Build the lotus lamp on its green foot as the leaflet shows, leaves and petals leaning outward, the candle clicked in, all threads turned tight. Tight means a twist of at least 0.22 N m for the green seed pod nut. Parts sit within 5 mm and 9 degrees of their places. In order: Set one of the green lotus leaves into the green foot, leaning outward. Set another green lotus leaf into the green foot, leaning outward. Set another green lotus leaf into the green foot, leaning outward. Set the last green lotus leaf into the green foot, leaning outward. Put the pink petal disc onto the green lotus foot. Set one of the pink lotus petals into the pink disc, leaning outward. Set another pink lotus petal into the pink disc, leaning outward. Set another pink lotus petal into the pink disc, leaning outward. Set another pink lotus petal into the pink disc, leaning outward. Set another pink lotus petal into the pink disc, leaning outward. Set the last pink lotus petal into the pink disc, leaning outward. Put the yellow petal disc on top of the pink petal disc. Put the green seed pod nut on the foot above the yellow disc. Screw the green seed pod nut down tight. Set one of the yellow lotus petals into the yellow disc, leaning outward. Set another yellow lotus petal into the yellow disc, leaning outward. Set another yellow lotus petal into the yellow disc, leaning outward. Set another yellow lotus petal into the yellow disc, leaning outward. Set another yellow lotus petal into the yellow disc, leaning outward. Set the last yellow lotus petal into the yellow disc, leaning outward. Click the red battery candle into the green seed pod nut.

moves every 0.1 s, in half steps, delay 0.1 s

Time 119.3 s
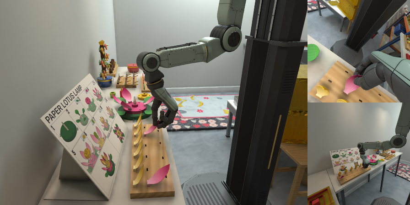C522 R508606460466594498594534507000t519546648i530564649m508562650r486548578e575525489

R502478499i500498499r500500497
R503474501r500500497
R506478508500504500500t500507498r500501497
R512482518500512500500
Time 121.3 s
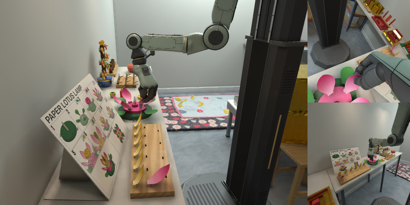C522 R494596505482595526555531423000t520547648i531564649m508562650r486552568e567524494

hold
hold
R500500500500498500500
R499500503499492498500
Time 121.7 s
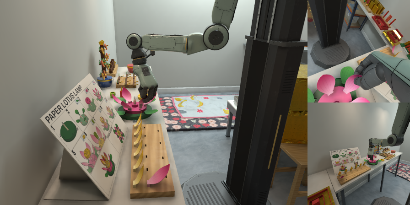C522 R494596505481595526556532423000t520546649i530565650m508562650r486551570e567524494

R497500504498486496500
R500504504498488496500
R501508502
R497508499
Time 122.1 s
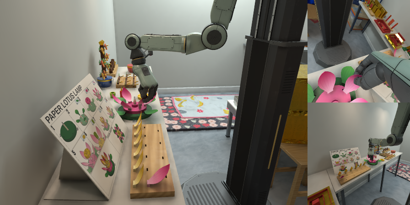C522 R494597506481595523562530427000t520546649i530565650m508562650r486551570e565524495

R495508496
R501508497
R506506503
R503508505
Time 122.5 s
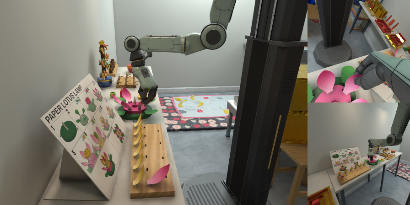C522 R493598505481596523562530427000t520546649i530565650m508562650r486551570e564524495

R495512503
R494508501t499505498i500497499r500500501
hold
hold
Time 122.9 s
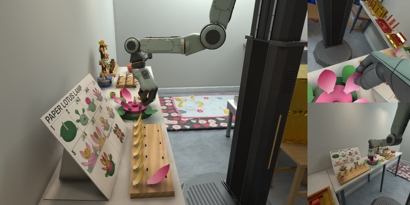C522 R493600506481595523562530427000t520547648i530564650m508562650r486551570e564524495

hold
hold
hold
hold
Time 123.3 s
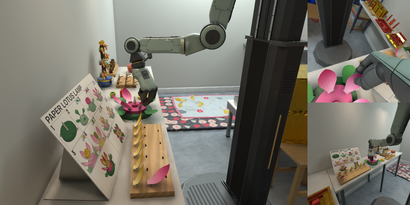C522 R493600506481595523562530427000t520547648i530564649m508562650r486551571e564524495

hold
hold
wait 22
Rt498504499m500497498
hold
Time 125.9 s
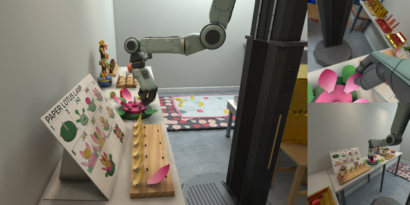C522 R493600506481595523562530427000t520547648i530564649m508562650r486551571e564524495

hold
hold
hold
hold
hold
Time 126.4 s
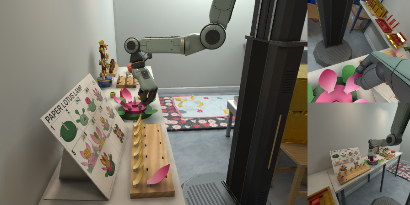C522 R493600506481595523562530427000t519547648i530564649m509561650r486551571e564524495

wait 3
R500508500
R501514502
R501510502
R500504500
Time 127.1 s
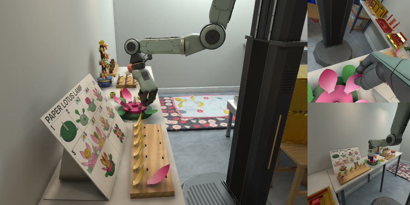C522 R493602506481595523562530427000t519547648i530564649m509561650r486551571e564524495

hold
hold
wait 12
R500506500t500503499i500499499m500499499
R500510500t500501500i500499500m500499500
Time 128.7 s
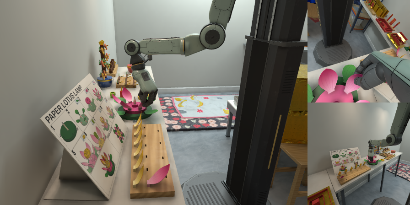C522 R493602506481595523562530427000t519547648i530564649m509561650r486551571e563524495

Rt500499500i500501500m500501500
Ri500501500
Rt500499500i500502500
Rt500499500i500502500m500501500
